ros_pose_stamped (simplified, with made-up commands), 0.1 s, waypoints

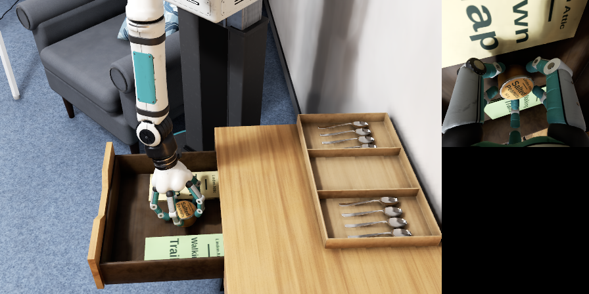R 430 333 29, 1 32 -95, 30 90 31, 69, tips 0 -42 147, 42 -14 146, 25 34 147, -25 34 147, -41 -13 146. Camera 957 931 1008, -54 -48 -69, -66 75 0
pose: {position: {x: 0.4299, y: 0.3330, z: 0.0295}, orientation: {x: -0.153, y: -0.975, z: -0.160, w: 0.019}}
gripper: {position: 0.0686}
thumb: {thumb_x: 0.0000, thumb_y: -0.0424, thumb_z: 0.1466}
index: {index_x: 0.0417, index_y: -0.0137, index_z: 0.1464}
middle: {middle_x: 0.0252, middle_y: 0.0343, middle_z: 0.1469}
ring: {ring_x: -0.0249, ring_y: 0.0337, ring_z: 0.1469}
little: {little_x: -0.0412, little_y: -0.0133, little_z: 0.1464}

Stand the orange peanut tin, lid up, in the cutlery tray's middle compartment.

pose: {position: {x: 0.4306, y: 0.3325, z: 0.0284}, orientation: {x: -0.155, y: -0.974, z: -0.161, w: 0.014}}
gripper: {position: 0.0561}
thumb: {thumb_x: 0.0000, thumb_y: -0.0360, thumb_z: 0.1466}
index: {index_x: 0.0368, index_y: -0.0115, index_z: 0.1464}
middle: {middle_x: 0.0205, middle_y: 0.0284, middle_z: 0.1469}
ring: {ring_x: -0.0202, ring_y: 0.0284, ring_z: 0.1469}
little: {little_x: -0.0361, little_y: -0.0119, little_z: 0.1464}
